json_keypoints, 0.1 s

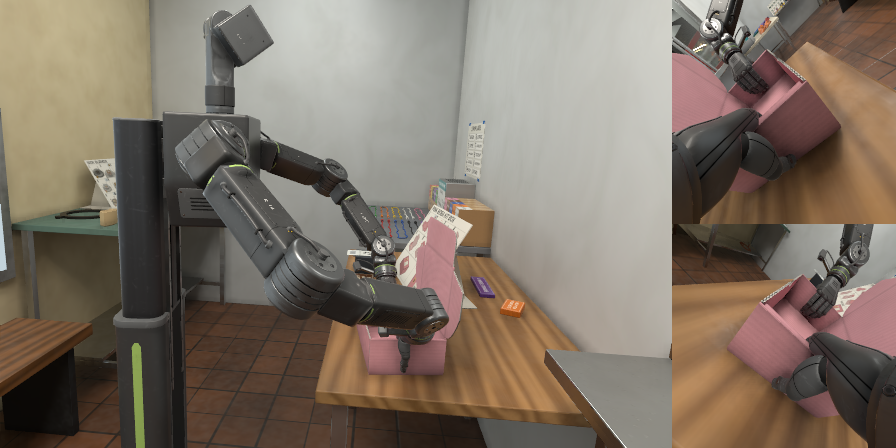R 465 -150 20, 1 6 -100, 3 100 6, 3, tips 13 33 104, 17 49 104, 4 50 104, -10 51 102, -23 51 92. L 466 104 21, 2 -7 -100, -3 100 -7, 4, tips 13 -33 103, 18 -49 104, 4 -50 104, -11 -52 101, -24 -53 92. Base. Camera 234 -1055 503, 8 98 -19, 100 -7 4
{"right": {"points": [463.6, -157.1, 140.1, 464.4, -161.3, 19.6, 465.1, -137.9, 21.1], "thumb": [13.4, 33.5, 103.7], "index": [16.9, 49.0, 104.5], "middle": [3.6, 50.1, 103.8], "ring": [-9.8, 50.7, 101.5], "little": [-23.4, 51.0, 91.9]}, "left": {"points": [464.1, 112.3, 140.4, 465.9, 116.4, 19.8, 466.6, 92.0, 21.5], "thumb": [13.4, -32.5, 102.5], "index": [17.5, -48.9, 104.2], "middle": [3.9, -50.3, 104.0], "ring": [-10.9, -52.0, 101.0], "little": [-23.6, -52.6, 91.6]}, "base": [0.0, 0.0, 0.000]}

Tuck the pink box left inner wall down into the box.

{"right": {"points": [465.6, -157.7, 137.9, 465.1, -158.8, 17.5, 465.9, -138.9, 19.0], "thumb": [20.4, 70.5, 78.7], "index": [16.1, 29.1, 94.6], "middle": [3.2, 43.7, 100.0], "ring": [-9.4, 46.2, 99.8], "little": [-22.4, 48.1, 91.2]}, "left": {"points": [463.9, 114.0, 126.0, 464.3, 115.4, 5.6, 465.0, 95.5, 7.0], "thumb": [14.4, -47.0, 97.0], "index": [17.2, -41.8, 101.7], "middle": [4.0, -47.0, 102.5], "ring": [-10.4, -50.8, 100.9], "little": [-23.3, -51.9, 91.4]}}
